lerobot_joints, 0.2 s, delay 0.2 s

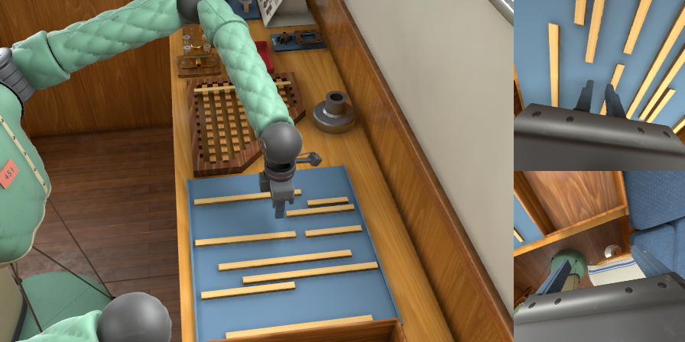R joints 7 106 7 111 109 -97 23, 568 -610 1074, 0 0 -100, 0 -100 0, 110. L joints 108 17 -106 92 107 -79 78, 777 -92 911, 0 0 -100, 11 -99 0, 23. Torso joints 511. Base. Camera 706 -942 1871, 2 71 -70, 100 -2 0
{"right_j1.pos": 6.9, "right_j2.pos": 105.6, "right_j3.pos": 7.4, "right_j4.pos": 111.3, "right_j5.pos": 109.5, "right_j6.pos": -97.1, "right_j7.pos": 22.6, "right_grip.pos": 100, "left_j1.pos": 108.0, "left_j2.pos": 16.9, "left_j3.pos": -106.5, "left_j4.pos": 92.2, "left_j5.pos": 106.7, "left_j6.pos": -78.6, "left_j7.pos": 77.7, "left_grip.pos": 21, "t1.pos": 510.6, "forward.pos": 0.0, "left.pos": 0.0, "turn_left.pos": 0.0}

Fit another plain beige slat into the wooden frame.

{"right_j1.pos": 6.8, "right_j2.pos": 105.7, "right_j3.pos": 7.5, "right_j4.pos": 111.4, "right_j5.pos": 109.6, "right_j6.pos": -97.1, "right_j7.pos": 22.7, "right_grip.pos": 100, "left_j1.pos": 106.4, "left_j2.pos": 8.2, "left_j3.pos": -105.5, "left_j4.pos": 83.7, "left_j5.pos": 107.5, "left_j6.pos": -78.9, "left_j7.pos": 78.2, "left_grip.pos": 21, "t1.pos": 509.8, "forward.pos": 0.0, "left.pos": 0.0, "turn_left.pos": 0.0}
